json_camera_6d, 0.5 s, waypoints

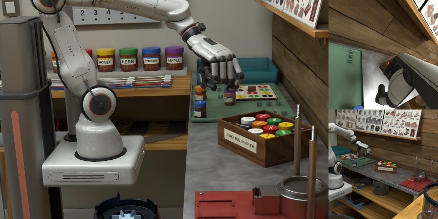R 182 -56 1662, 10 97 20, 77 6 -63, 21, tips 24 37 154, 24 97 156, 9 62 105, -14 57 93, -30 56 84. Base. Camera 509, -4 -96 -26
{"arm": {"position": [0.182, -0.056, 1.662], "rotation": [0.626, -0.220, 0.748, 0.774, 0.055, -0.631], "gripper": 0.021, "thumb": [0.024, 0.037, 0.154], "index": [0.024, 0.097, 0.156], "middle": [0.009, 0.062, 0.105], "ring": [-0.014, 0.057, 0.093], "little": [-0.030, 0.056, 0.084]}, "base": [0.000, 0.000, 0.000]}

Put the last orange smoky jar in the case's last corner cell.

{"arm": {"position": [0.152, -0.103, 1.842], "rotation": [0.396, -0.253, 0.883, 0.913, 0.007, -0.408], "gripper": 0.021, "thumb": [0.024, 0.037, 0.154], "index": [0.023, 0.097, 0.156], "middle": [0.009, 0.062, 0.105], "ring": [-0.014, 0.057, 0.093], "little": [-0.030, 0.056, 0.085]}, "base": [0.000, 0.000, 0.000]}
